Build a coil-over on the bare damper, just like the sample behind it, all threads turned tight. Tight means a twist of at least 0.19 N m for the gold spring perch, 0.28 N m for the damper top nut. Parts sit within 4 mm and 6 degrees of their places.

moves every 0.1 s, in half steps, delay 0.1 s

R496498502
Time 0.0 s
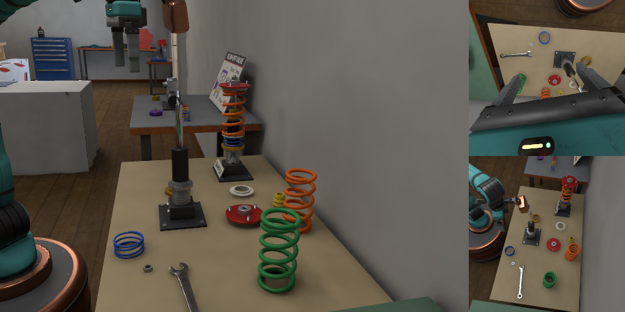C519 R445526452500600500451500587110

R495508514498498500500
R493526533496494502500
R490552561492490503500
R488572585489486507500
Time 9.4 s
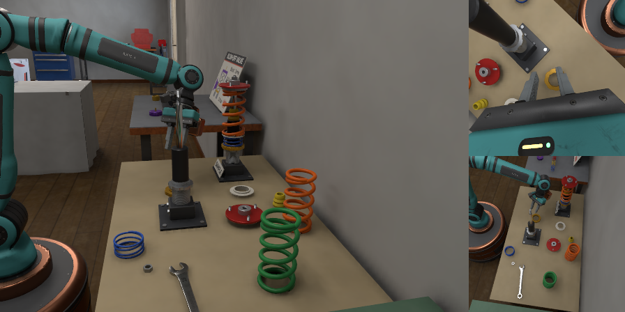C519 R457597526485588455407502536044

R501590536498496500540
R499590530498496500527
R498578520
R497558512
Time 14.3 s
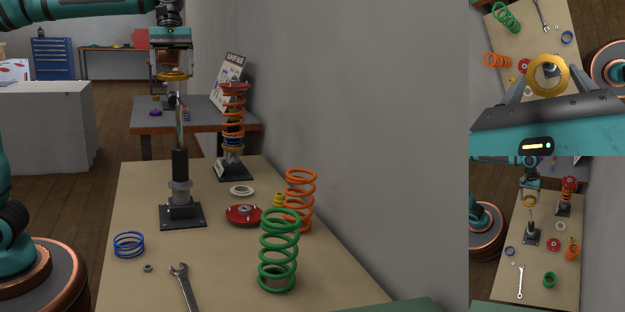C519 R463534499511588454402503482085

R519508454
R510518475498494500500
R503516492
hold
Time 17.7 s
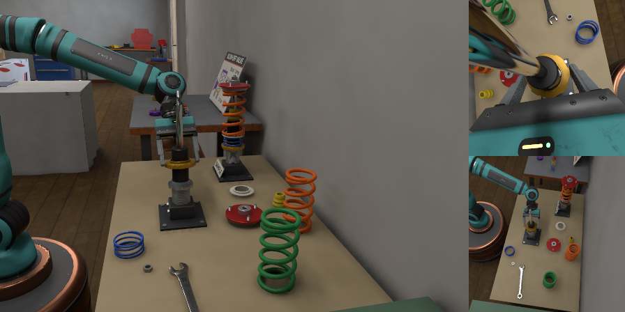C519 R467595491520579442404505474085

R498536500
R498528502
R498516502
hold
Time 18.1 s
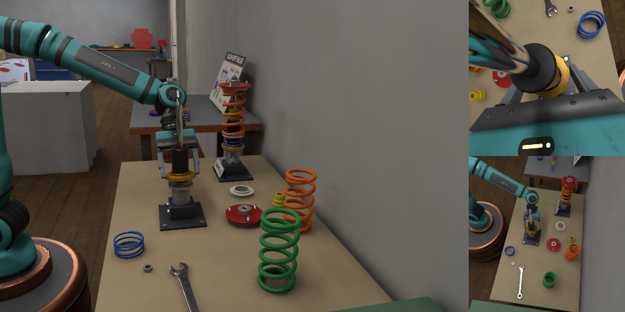C519 R467603491520579442404505474085

R498502500500500500505
hold
R498500500
hold
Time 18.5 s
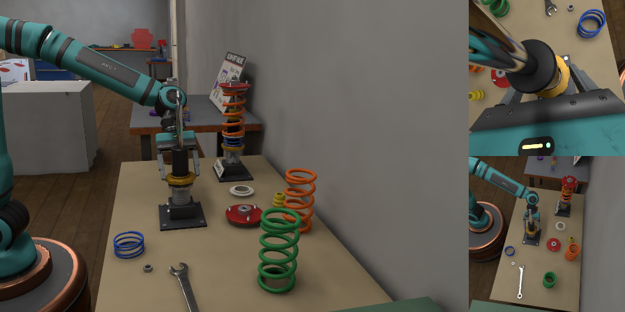C519 R467604491519579442404505474085

hold
hold
R498500500500500500514
hold
hold
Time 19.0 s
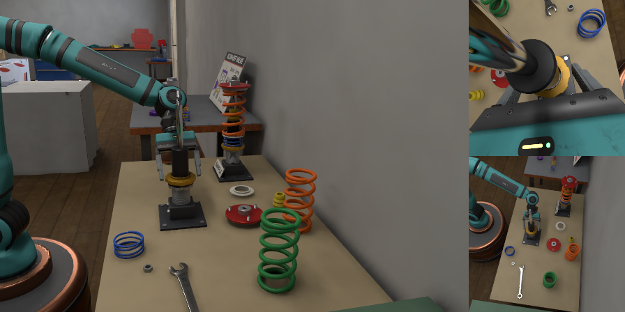C519 R467605491519579442404505474099

hold
R498498504494500497500
R495502508484502496500
R495506512474504498500
R495508514466504497500
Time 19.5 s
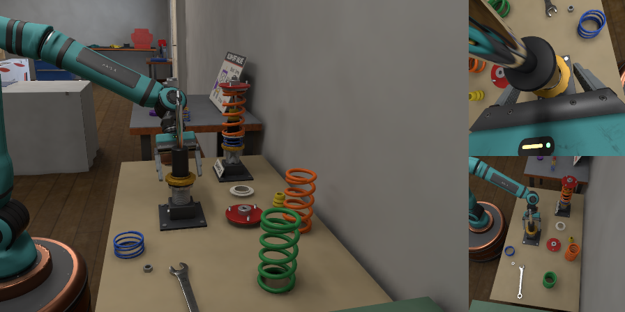C519 R467605491520577440404505474099

R494508516462504496500
R494506516462504494500
R491506515470504497489
R487502515
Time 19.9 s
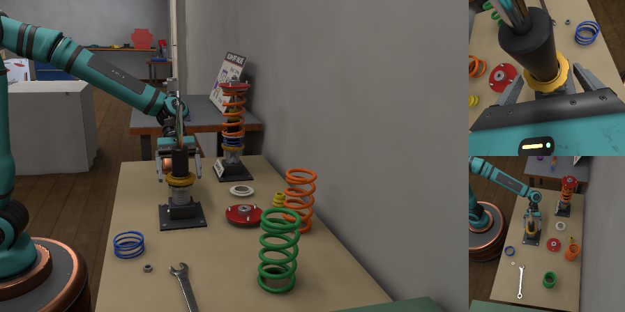C519 R466607493519563425403501476099

R491498489
R503498446
R517498427
R521498444
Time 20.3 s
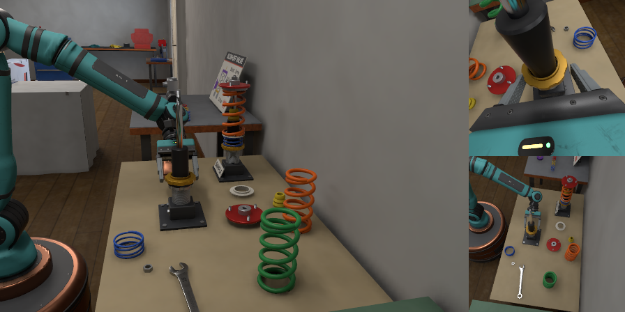C519 R466607491520557420403500476089

R512498497
R497498556
R483498577
R475498556
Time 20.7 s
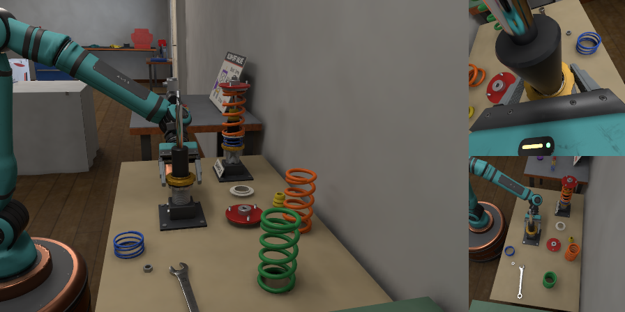C519 R467607491519557420403500477089

R484498502
R497498443
R513498425
R521498444
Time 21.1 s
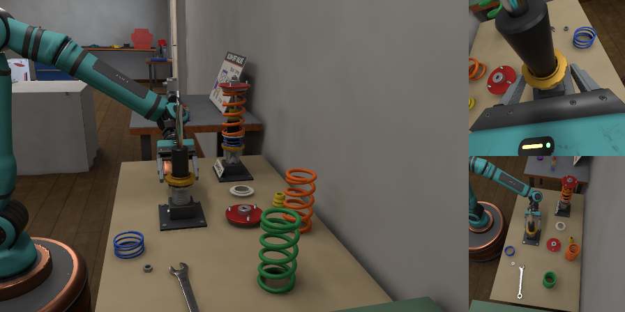C519 R466607493519557420403500477089

R512498497
R499498556
R483498577
R475498556
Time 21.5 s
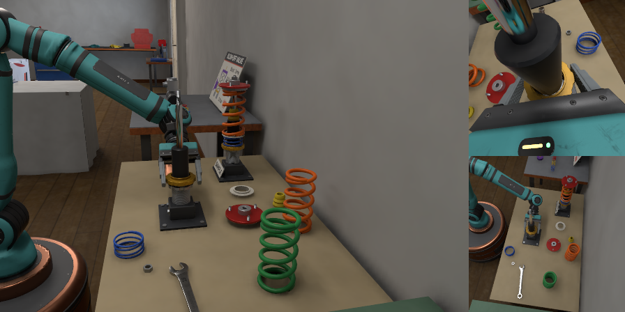C519 R467608491519557420403500477089

R484498502
R497498443
R513498425
R521498444
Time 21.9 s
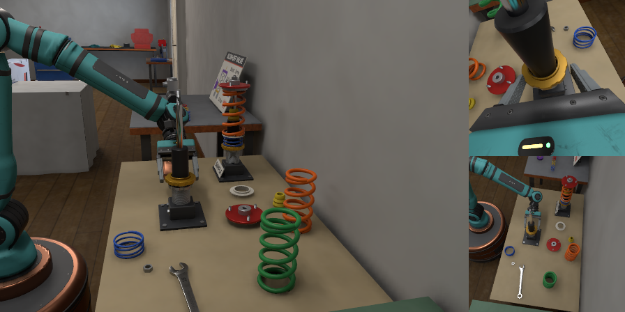C519 R466608492519557420403500477089

R512498497
R499498556
R483498577
R475498556
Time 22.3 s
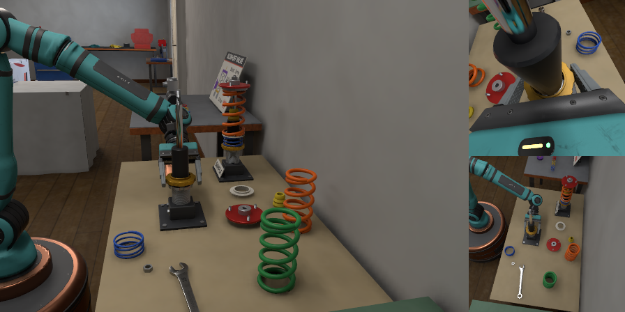C519 R468608489519557420403500477089

R484498502
R497498443
R513498425
R521498446
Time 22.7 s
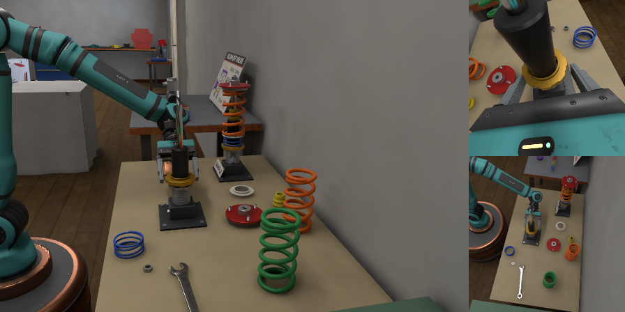C519 R466608492519557420403500477089

R512498499
R499498556
R483498575
R475498556
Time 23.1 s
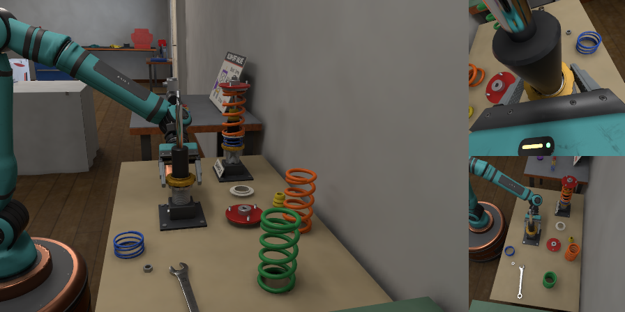C519 R468608489519557420403500477089

R484498502
R497496445
R513498425
R521498446
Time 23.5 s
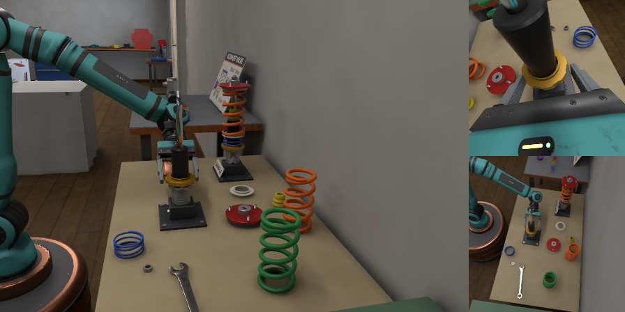C519 R466608492519557420403500477089

R512498497
R499498556
R487498577
R490496561
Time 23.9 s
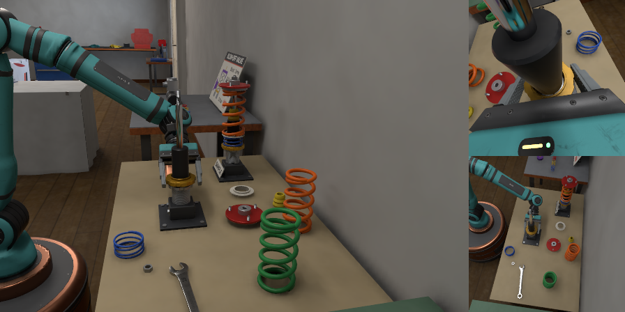C519 R467608490519557420403500477089

hold
hold
hold
hold
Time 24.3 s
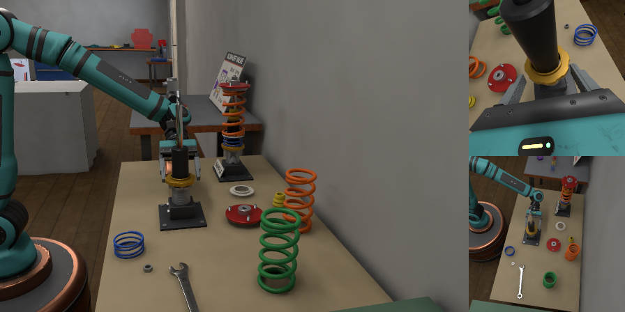C519 R467608496518557420403500478089

R490498497
R485498489
R492498455
R507498424
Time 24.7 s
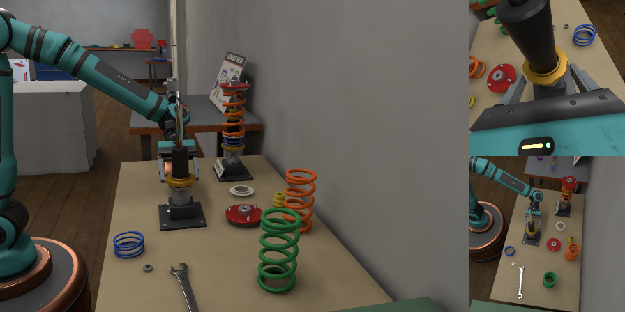C519 R465608495519557420403500477088

R519498431
R519498466
R505498529
R489498573
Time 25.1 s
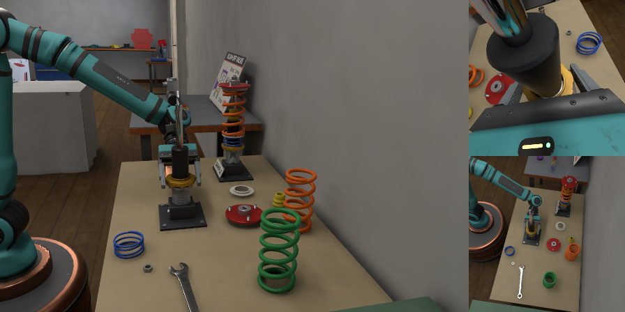C519 R468608487519557420403500477089

R479498570
R477498534
R491498471
R505496428
